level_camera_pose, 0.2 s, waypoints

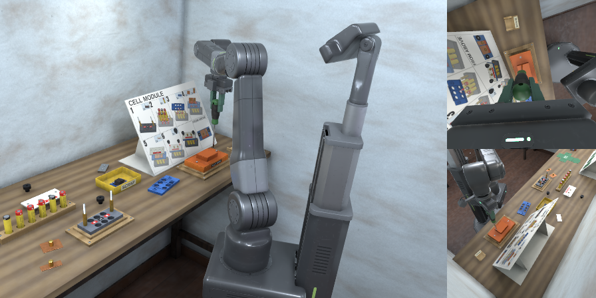R 17 528 1552, 0 100 0, 69 0 -72, 31. Base. Camera 1587, 3 41 91, 100 -8 0
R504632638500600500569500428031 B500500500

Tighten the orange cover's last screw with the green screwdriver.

R506633641500600501594500466022
